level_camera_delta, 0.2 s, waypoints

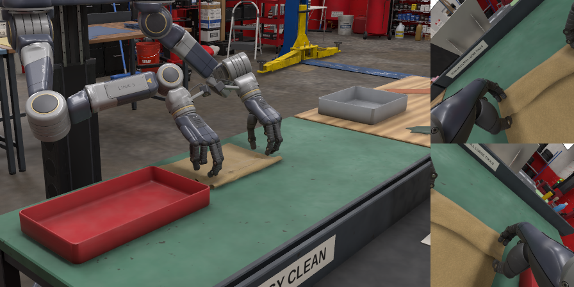R -21 485 1256, 0 100 -1, 71 -1 -70, 40, tips 15 19 124, 24 74 125, 7 74 125, -10 40 66, -21 39 59. L 133 485 1420, -1 100 0, -72 0 70, 40, tips 15 -19 124, 24 -74 125, 6 -75 125, -10 -40 66, -22 -39 59. Base. Camera 520, 0 32 95, 100 -1 0

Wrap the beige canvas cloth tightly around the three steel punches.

R485478515500500500500t500500500i500499500m500501500r500500500l500500500 L486477513500500500501t500501500i500501500m500500500r500499499l500500500 B500500500
